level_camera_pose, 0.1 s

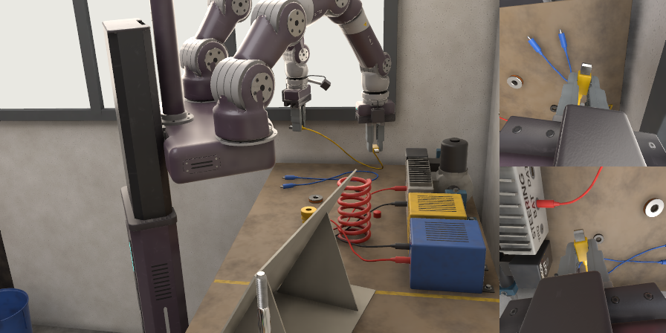R 306 513 1477, 0 100 0, -100 0 1, 16. L 117 509 1697, 0 100 0, 48 0 88, 16. Base. Camera 1450, -2 35 94, 100 7 0
R576628619500600500400500501016 L529627674500600500548500588016 B500500500

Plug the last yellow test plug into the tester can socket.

R575616617500600500402500481000 L535616673499600500565501576000
